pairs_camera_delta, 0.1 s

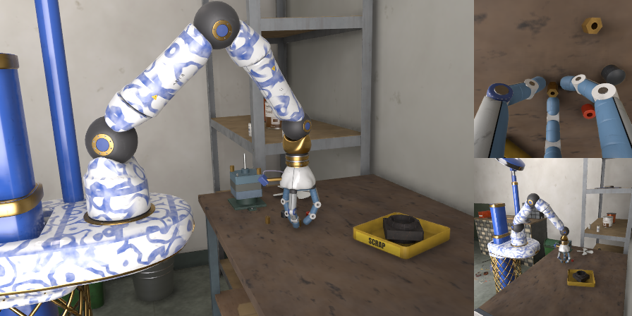R 162 163 1104, 5 98 21, 42 -21 88, 24, tips 0 -20 147, 18 10 146, -17 10 146. Base. Camera 420, -5 -98 -21

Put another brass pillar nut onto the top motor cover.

position x=+0 y=+0 z=+0 grip=-7 thumb thumb_x=+0 thumb_y=+5 thumb_z=+0 index index_x=-4 index_y=-2 index_z=+0 middle middle_x=+2 middle_y=-1 middle_z=+0
